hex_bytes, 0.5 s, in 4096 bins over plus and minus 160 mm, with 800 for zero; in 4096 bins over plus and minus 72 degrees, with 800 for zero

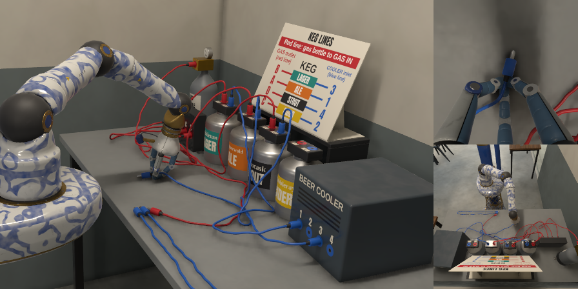R -151 702 1671, -26 96 7, 19 -2 98, 0, tips 0 -10 146, 5 3 148, -5 0 146. Base. Camera 1478, 2 33 94, 100 -6 0

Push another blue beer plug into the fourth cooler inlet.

800800800800800800D0080072E82B8FE89A8446F08A7845800800800
